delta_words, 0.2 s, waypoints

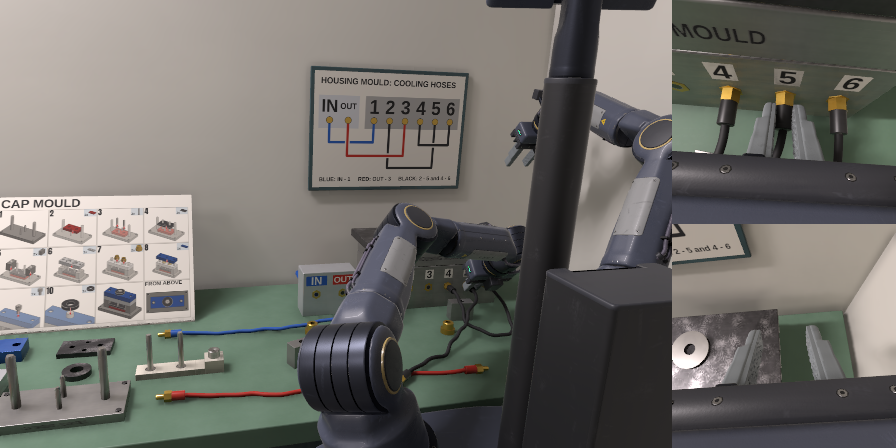R 463 159 1323, -18 71 68, 97 0 25, 40. L 355 464 1239, -19 68 70, 97 0 26, 14. Base. Camera 526, 1 25 97, 100 -4 0

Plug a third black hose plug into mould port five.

R right 0 L right 0 tipaway 0 open 16
